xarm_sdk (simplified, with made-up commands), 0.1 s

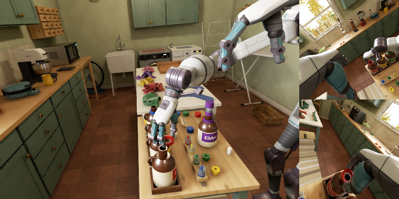R 857 228 215, -2 0 -100, 76 65 -1, 47, tips 22 23 153, 34 90 154, 9 90 154. L 650 378 549, 0 0 -100, -100 0 0, 119, tips 22 14 152, 30 -130 154, 6 -130 154. Camera 925 804 664, -2 -91 -42, -100 6 -8
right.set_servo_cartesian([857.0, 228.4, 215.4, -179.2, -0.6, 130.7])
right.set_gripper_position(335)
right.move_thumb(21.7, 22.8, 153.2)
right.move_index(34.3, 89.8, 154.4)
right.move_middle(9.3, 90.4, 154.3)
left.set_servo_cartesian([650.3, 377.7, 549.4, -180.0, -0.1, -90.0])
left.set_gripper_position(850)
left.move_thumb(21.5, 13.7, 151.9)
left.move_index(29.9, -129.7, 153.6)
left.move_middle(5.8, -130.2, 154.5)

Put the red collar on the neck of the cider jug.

right.set_servo_cartesian([876.3, 229.0, 201.4, -179.7, 0.2, 130.2])
right.set_gripper_position(230)
right.move_thumb(23.2, 40.2, 150.3)
right.move_index(33.0, 80.2, 152.6)
right.move_middle(9.1, 81.9, 152.2)
left.set_servo_cartesian([650.6, 377.5, 550.1, -179.9, -0.2, -90.0])
